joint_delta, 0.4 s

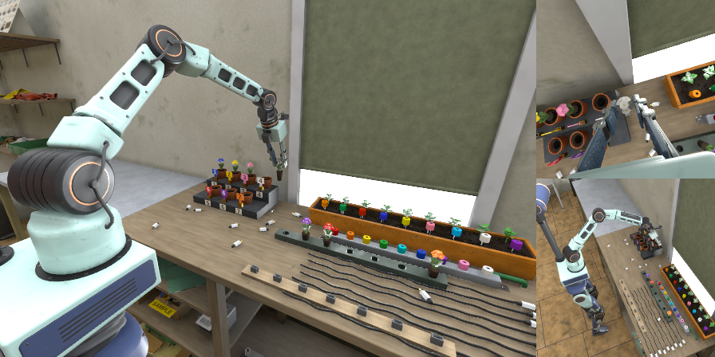R joints -15 47 -33 74 37 42 -25, 744 -41 221, 42 0 -91, -2 -100 -1, 33. Torso joints 442. Base. Camera -149 -494 516, 82 46 -35, 49 -87 -1

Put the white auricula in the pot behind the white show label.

R450547494405472538594498
